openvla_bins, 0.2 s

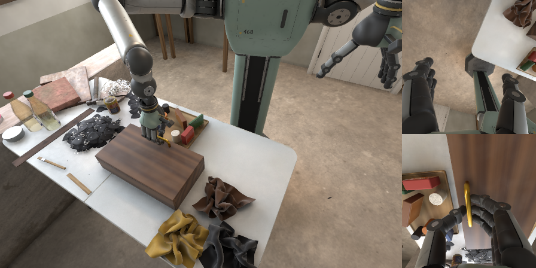R -163 11 825, 5 68 74, -51 65 -56, 4, tips 0 -12 144, 23 10 146, 0 10 146, -23 11 146. L 390 -150 546, 5 67 74, -97 -13 18, 126, tips 0 76 145, 23 -74 147, 0 -74 147, -23 -74 147. Base. Camera 729, -4 -67 -74

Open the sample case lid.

127 126 125 128 128 128 0 128 128 128 128 128 128 128 128 128 128 128 128 128 128 128 128 128 128 255 128 128 128 128 128 128 128 128 128 128 128 128 128 128 128
